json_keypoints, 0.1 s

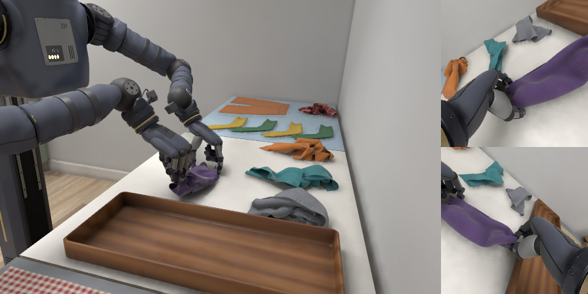R 497 -101 68, 1 5 -100, 100 7 1, 0, tips 16 41 123, 16 56 125, 7 45 63, -10 43 56, -22 42 51. L 507 90 15, 0 -21 -98, -100 0 0, 40, tips 15 -10 124, 15 -86 126, 6 -44 74, -10 -40 65, -22 -40 57. Base. Camera 781 -744 401, -25 91 -34, 96 28 4
{"right": {"points": [496.2, -107.8, 187.9, 487.4, -101.9, 67.9, 507.4, -100.5, 68.2], "thumb": [15.9, 41.2, 123.0], "index": [16.3, 56.3, 124.5], "middle": [6.8, 44.8, 62.7], "ring": [-9.9, 42.7, 55.6], "little": [-22.1, 42.0, 51.0]}, "left": {"points": [506.8, 114.8, 132.0, 477.1, 89.9, 14.5, 536.7, 90.1, 14.6], "thumb": [15.0, -10.1, 124.4], "index": [14.9, -85.7, 125.5], "middle": [6.5, -43.7, 74.1], "ring": [-9.9, -39.6, 64.6], "little": [-21.8, -40.3, 57.5]}, "base": [0.0, 0.0, 0.000]}

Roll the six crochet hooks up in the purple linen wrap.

{"right": {"points": [496.4, -107.8, 187.9, 487.5, -101.9, 68.0, 507.5, -100.5, 68.3], "thumb": [16.4, 51.0, 119.5], "index": [18.1, 45.2, 120.4], "middle": [6.8, 44.7, 62.9], "ring": [-10.0, 42.2, 55.8], "little": [-21.5, 41.2, 51.3]}, "left": {"points": [506.7, 114.7, 130.9, 475.0, 89.8, 13.5, 538.4, 89.9, 13.5], "thumb": [14.9, -7.6, 124.4], "index": [14.8, -86.4, 125.5], "middle": [6.5, -43.8, 73.9], "ring": [-9.9, -39.7, 65.3], "little": [-21.7, -40.3, 57.8]}}
